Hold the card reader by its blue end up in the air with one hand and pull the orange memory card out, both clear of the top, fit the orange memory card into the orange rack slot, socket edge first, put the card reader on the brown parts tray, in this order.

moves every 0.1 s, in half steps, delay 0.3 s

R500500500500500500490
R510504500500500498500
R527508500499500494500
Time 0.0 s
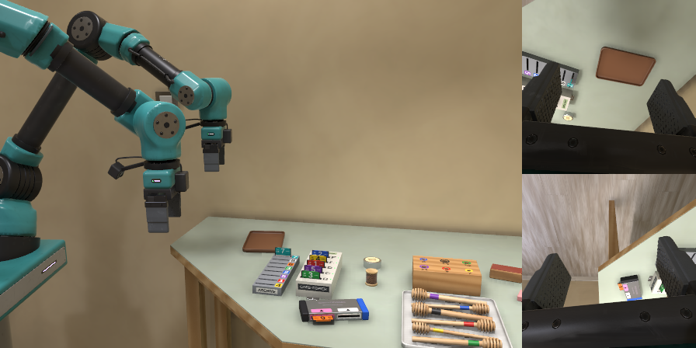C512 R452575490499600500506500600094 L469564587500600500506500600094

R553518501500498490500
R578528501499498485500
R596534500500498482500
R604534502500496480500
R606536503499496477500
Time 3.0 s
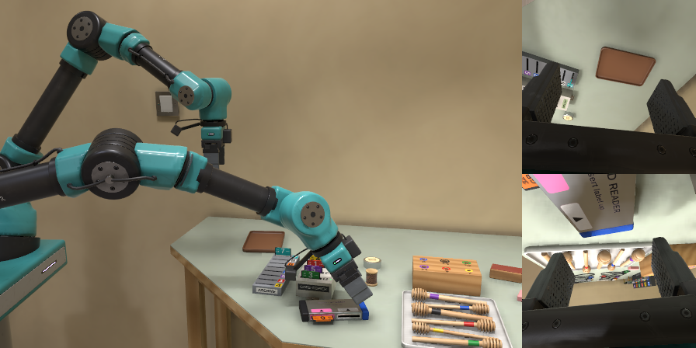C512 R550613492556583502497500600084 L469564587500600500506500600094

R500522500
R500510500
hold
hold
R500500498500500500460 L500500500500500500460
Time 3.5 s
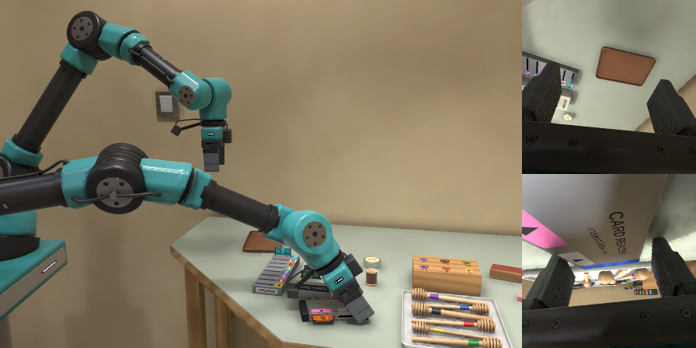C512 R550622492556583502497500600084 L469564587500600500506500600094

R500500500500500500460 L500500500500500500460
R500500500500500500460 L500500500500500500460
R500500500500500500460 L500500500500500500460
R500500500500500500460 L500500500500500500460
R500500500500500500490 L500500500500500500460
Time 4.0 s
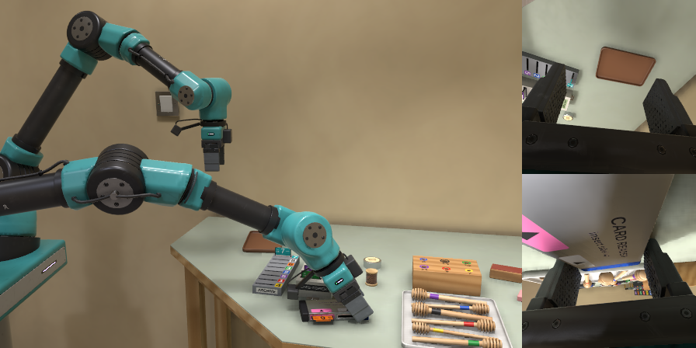C512 R550623492556583502497500600065 L469564587500600500506500600080

R500500500500500500490 L500500500500500500462
R500500500500500500490
hold
hold
hold
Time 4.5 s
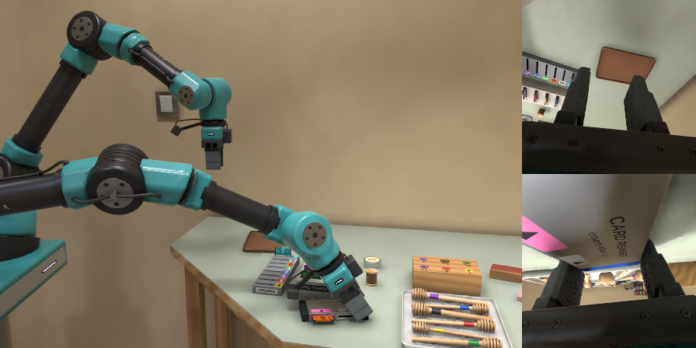C512 R550623492556583502497500600061 L469564587500600500506500600035

hold
R500498500
R500488500
R500472500500498500500
R500446502500492498500
R497426503499486496500
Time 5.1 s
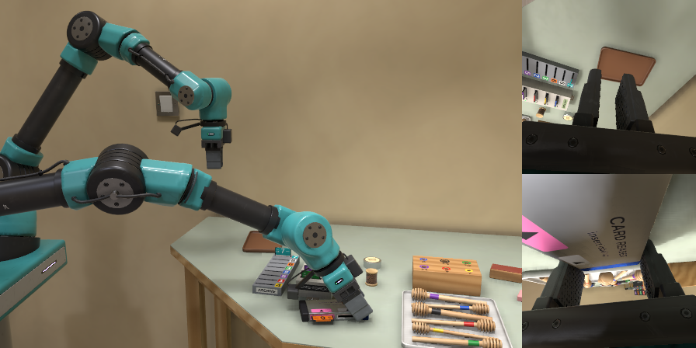C512 R550622492556583502497500600061 L469564587500600500506500600020

R489428512497478493500
R479444520498472491500
R471466529498468491500
R464480533498466489500
R461490537498464489500
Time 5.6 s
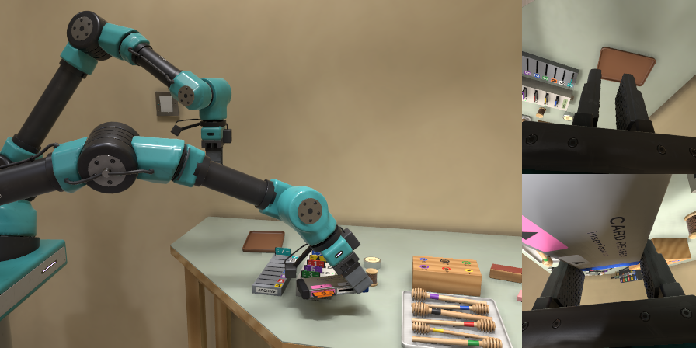C512 R549607494559580508484502599061 L469564587500600500506500600020

R460490534496464491500
R459492536496466491500
R459490536498466489500
R461492539498464489500
R461492539496464491500
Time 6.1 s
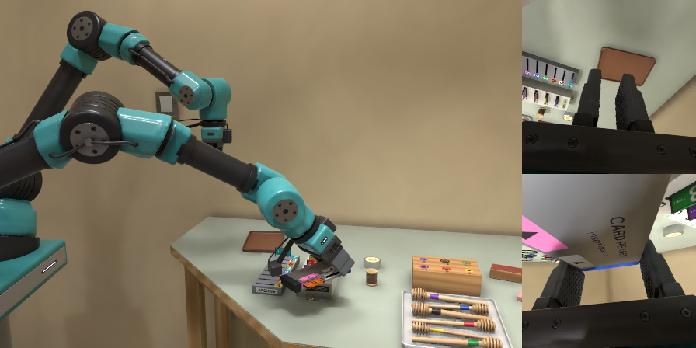C512 R539602503561575526453508588061 L469564587500600500506500600020

R459492538496464491500
R459490536498464489500
R459492536498462489500
R459490536498462491500
R457490536498464491500
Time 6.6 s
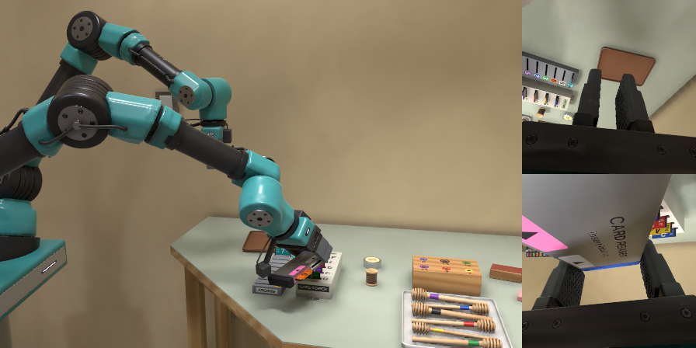C512 R527600513557569544428516568061 L469564587500600500506500600020

R457492536498464489500
R457492536496464489500
R457492536496464489500
R457492536498464491500
R457492536498464491500
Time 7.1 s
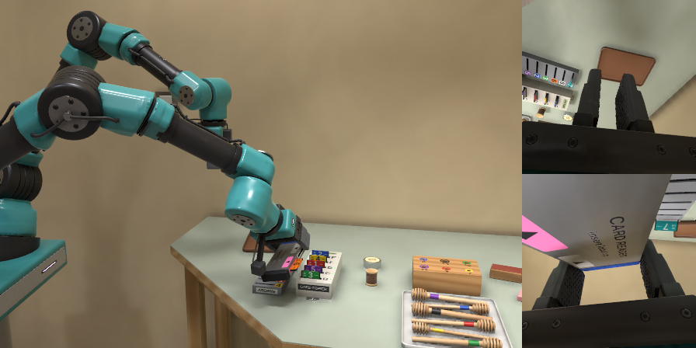C512 R516597523546565561412526540061 L469564587500600500506500600020

R457492536496464489500 L505502497496502501500
R457494536496464489500 L512506492489504502500
R458494534498464489500 L522512484483508504500
R456492533498464489500 L527514479474512509500
R456492533496464489500 L532516476469512510500
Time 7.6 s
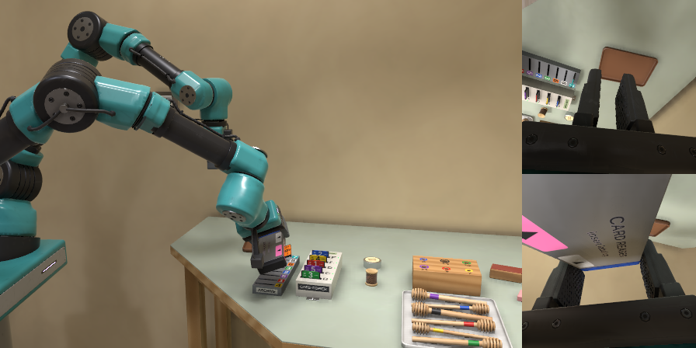C512 R504595533530563572407536508061 L469564587500600497507503600020

R458492534496464491500 L536518475467512509500
R458494534496464491500 L537518473467514509500
R456494533498464489500 L536518475467514509500
R456492533498464489500 L536516475465514509500
R458492532496466489500 L536518475465514509500
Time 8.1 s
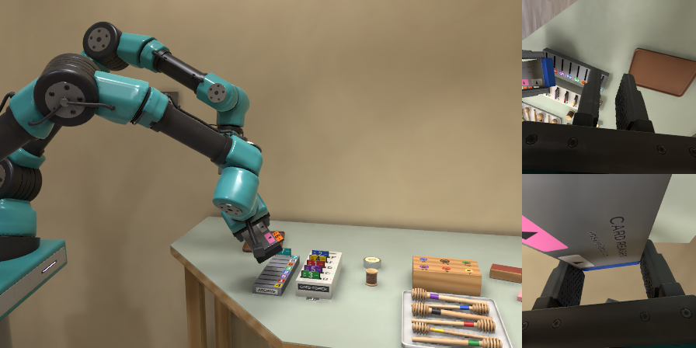C512 R492593542511562577414545476061 L478569581491596472517529594020

R458492532496466489500 L534516475467514509500
R456494531498466489500 L534516477467512511500
R456494531498464489500 L534516477467512511500
R458492532496464489500 L532518476467514509500
R459492530496466489500 L521520470470512508500
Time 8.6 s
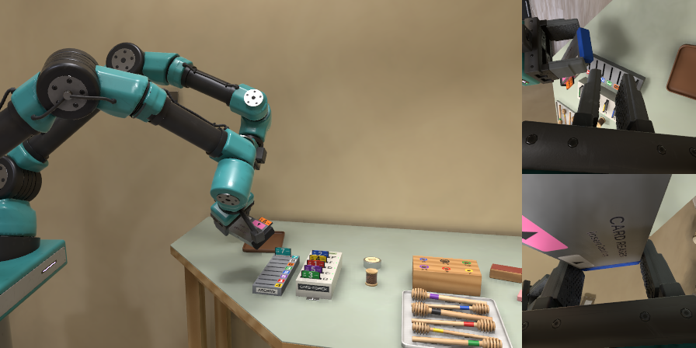C512 R480591551492564576432553449061 L488573574477581446525558577020

R461494528498468489500 L510524465472510508500
R471496520497476493500 L497522467478508506500
R481496514499484496500 L491518476487506503500
L493508486
R498500502 L499504494498500502500
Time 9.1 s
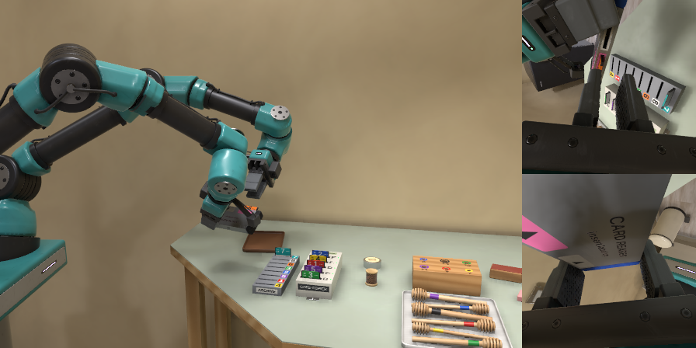C512 R469590559475567570457557430061 L493578566464561429527579555020

L500500500
hold
hold
hold
L499502494
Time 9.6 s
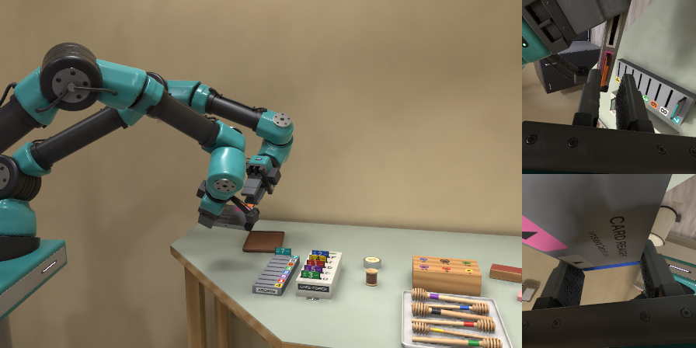C512 R467589560473568568461557428061 L492580563462557427527582551020

L498504489500502498500
L496508483
L493510478
L491512476
L492512480500502498500
L493510486
